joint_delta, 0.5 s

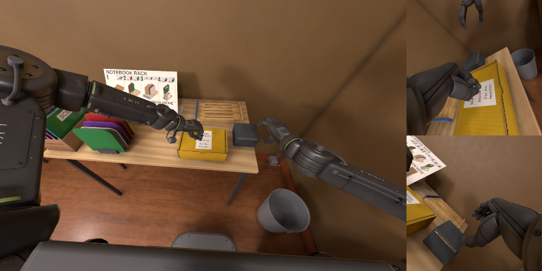R joints 27 73 -46 135 1 -44 73, 497 -215 203, 56 14 -82, 79 20 58, 50, tips 12 8 104, 18 70 105, 3 71 105, -10 71 102, -24 72 92. L joints 112 29 -141 104 -1 5 100, 509 44 136, 7 -16 -98, -39 91 -18, 0, tips 12 -40 102, 19 -46 106, 3 -41 105, -10 -42 102, -23 -44 92. Torso joints 721. Base. Head 3 50. Camera 131 3 607, 64 3 -76, 5 -100 0

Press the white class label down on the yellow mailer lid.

R498500500502497498501499i500500500r500500500l500500500 L543555467526495525492534t499529503i501481502m498476502r500476501l499479501 B500500500
